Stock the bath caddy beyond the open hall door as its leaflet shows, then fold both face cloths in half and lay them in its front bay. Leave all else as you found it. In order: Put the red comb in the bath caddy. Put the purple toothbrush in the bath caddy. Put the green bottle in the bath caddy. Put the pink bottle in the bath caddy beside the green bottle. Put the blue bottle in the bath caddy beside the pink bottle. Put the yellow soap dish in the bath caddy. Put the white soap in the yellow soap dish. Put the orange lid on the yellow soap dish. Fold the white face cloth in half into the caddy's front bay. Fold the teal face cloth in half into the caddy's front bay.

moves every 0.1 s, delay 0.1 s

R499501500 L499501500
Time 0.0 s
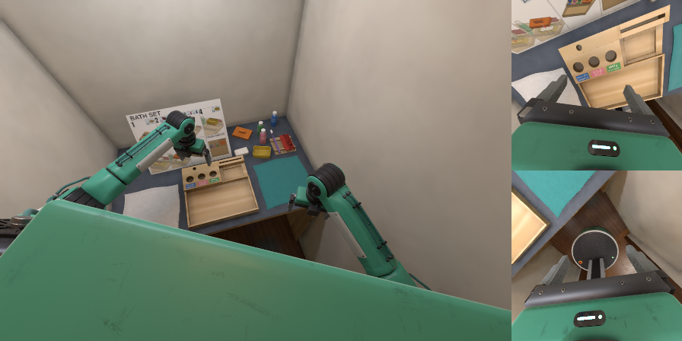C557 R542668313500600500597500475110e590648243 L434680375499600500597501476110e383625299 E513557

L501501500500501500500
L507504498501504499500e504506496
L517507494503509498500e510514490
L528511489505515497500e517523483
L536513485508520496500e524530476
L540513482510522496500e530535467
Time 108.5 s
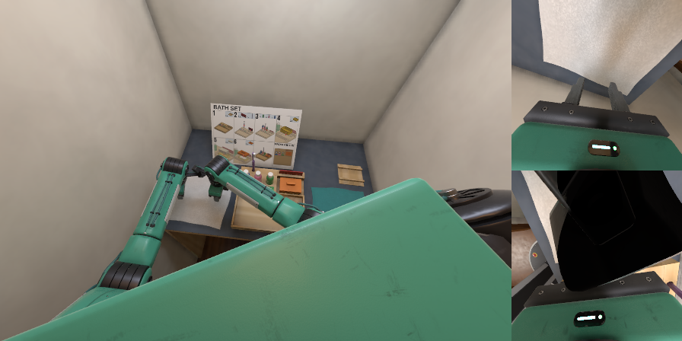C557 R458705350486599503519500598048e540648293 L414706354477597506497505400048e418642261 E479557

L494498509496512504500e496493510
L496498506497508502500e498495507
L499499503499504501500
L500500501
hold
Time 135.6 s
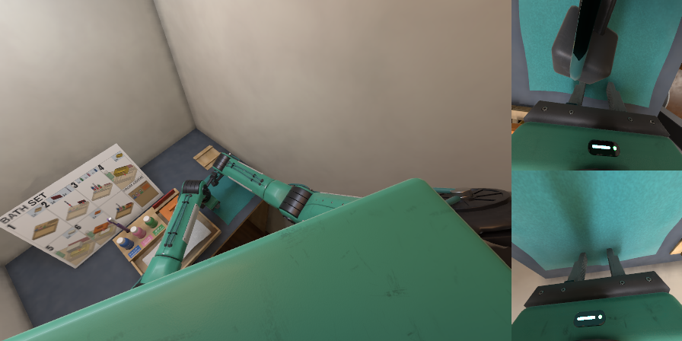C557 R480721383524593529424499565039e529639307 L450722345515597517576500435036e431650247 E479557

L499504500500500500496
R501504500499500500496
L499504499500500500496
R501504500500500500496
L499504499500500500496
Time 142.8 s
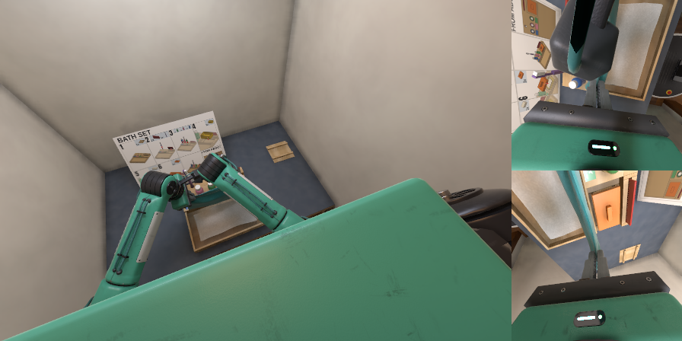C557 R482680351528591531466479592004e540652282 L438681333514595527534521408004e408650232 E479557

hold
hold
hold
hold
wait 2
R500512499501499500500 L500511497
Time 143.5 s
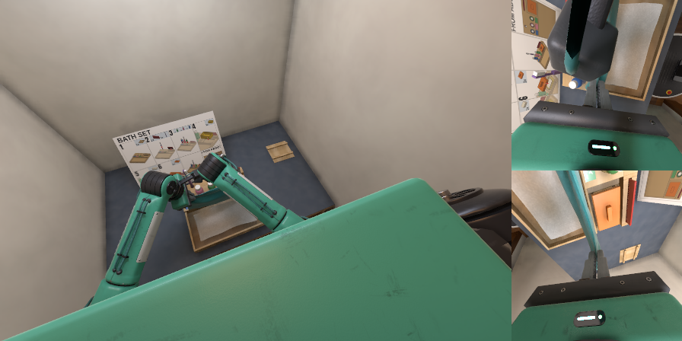C557 R481680351528591530467479592004e540652282 L438681333514595527534521408004e408650232 E479557

R500522497 L501522495501499500500
R503525491503499501500 L503526490503499501500
R506522486505499502500 L505522485505499502500
R508522482506499503500 L507521483506499503500
R508521482506500503500 L507521482506499503500
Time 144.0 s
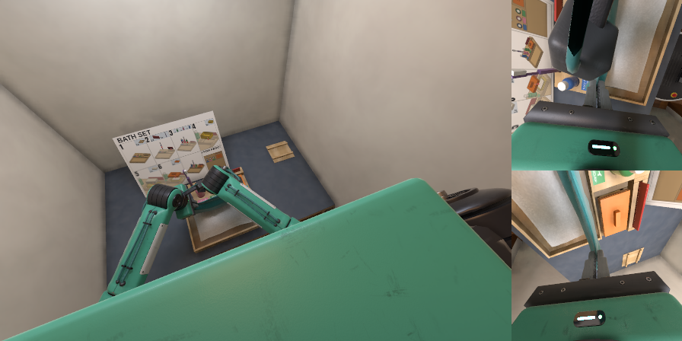C557 R483691347525590536466473590004e545654275 L439692328512594532534527410004e409651222 E479557

R508521483506500502500 L507521483506500503500
R507520484506500502500 L506521483506500502500
R507521483506500502500 L506521483506500502500
R507521483506500502500 L507521482506500502500
R508521482506500502500 L507521482506500503500
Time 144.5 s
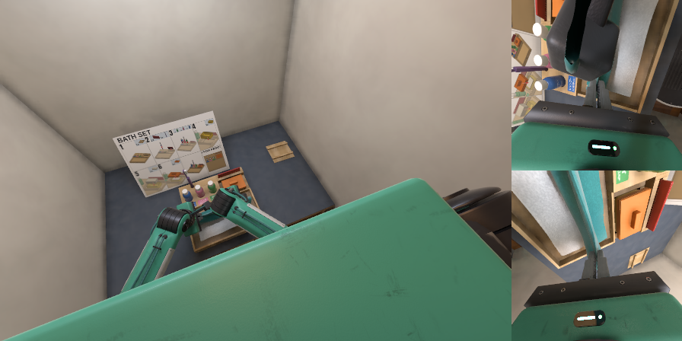C557 R486702338522586545467463587004e554655266 L443702320509591542533537413004e411652209 E479557

R508520483506500503500 L507521483506499503500
R508521483506500503500 L507521483506499503500e512500474
R507521483506500502500 L507521482506500503500
R507520483506500502500 L506520483506500503500
R507519485505500502500 L506518485506500502500
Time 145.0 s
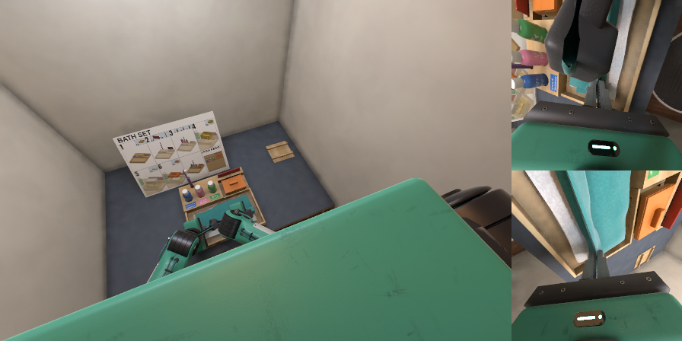C557 R489712330518582554469453583004e561656258 L446713311504586551531547417004e415652197 E479557

R504512490503500501500 L504512490
R502505497
hold
R501501500500500500500
hold
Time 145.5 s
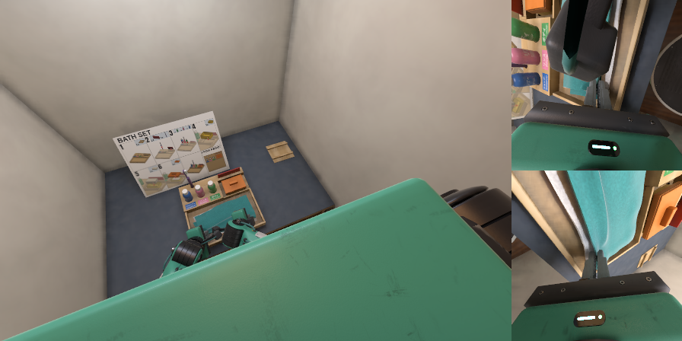C557 R490715327517581556469450581004e563655256 L447716309504584554531550419004e416652194 E479557

R501500499500500500522 L500499498500500501522
R503492495 L501489494
R506481491 L503476489
R510468488 L501459489
R513459489 L499450491
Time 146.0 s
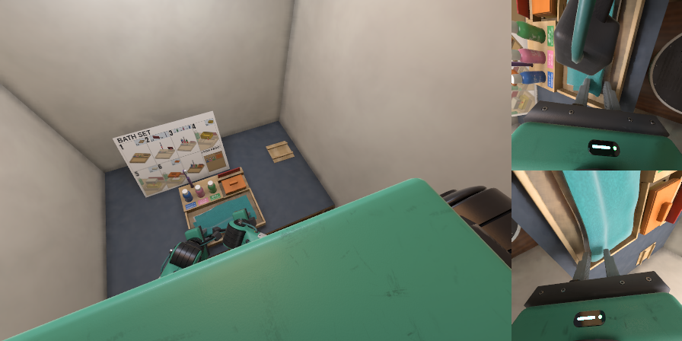C557 R493707324517581556469450581026e566655253 L448706306503584554530550419026e415650190 E479557

R516455493 L496455496
R517457497 L495467500
R515466500 L497482502e499501502
R512476501 L499494501
R506487500
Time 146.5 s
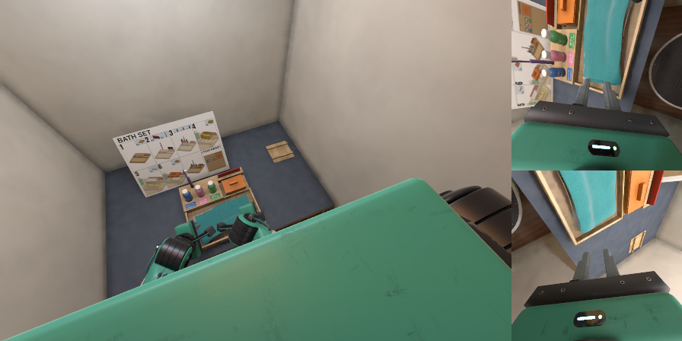C557 R500687323517581556469450581026e573654251 L446691305503584554530550419026e412650189 E479557

hold
R500500500
hold
hold
hold
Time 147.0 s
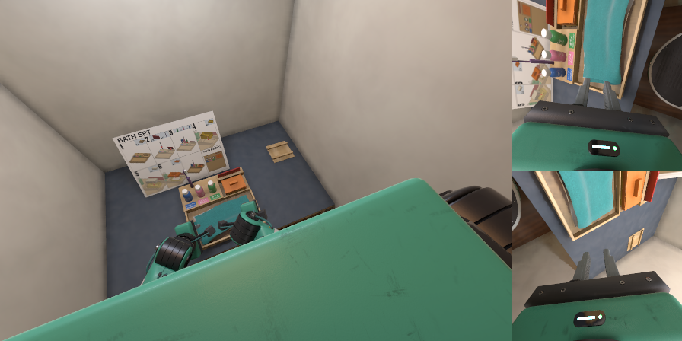C557 R501686323517581556469450581026e573654251 L446691305503584554530550419026e412650189 E479557

L501500499
hold
hold
L501500500
hold
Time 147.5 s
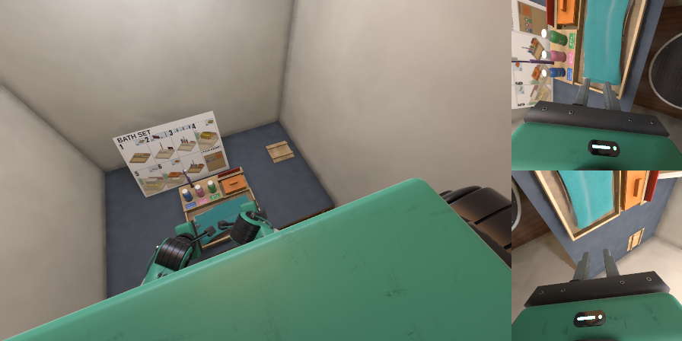C557 R501686323517581556469450581026e573654251 L446691305503584554530550419026e412650189 E479557

hold
hold
hold
hold
hold
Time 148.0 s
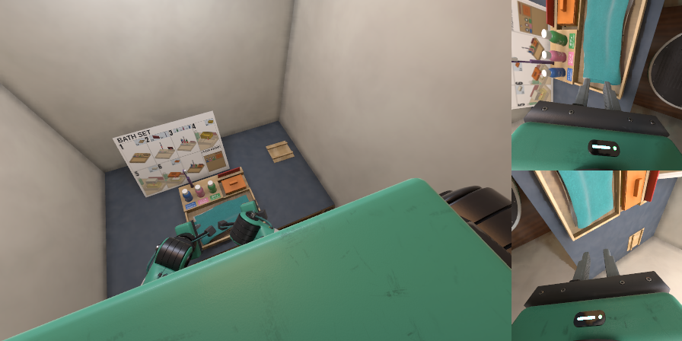C557 R500686323517581556469450581026e573654251 L446691305503584554530550419026e412650189 E479557

done
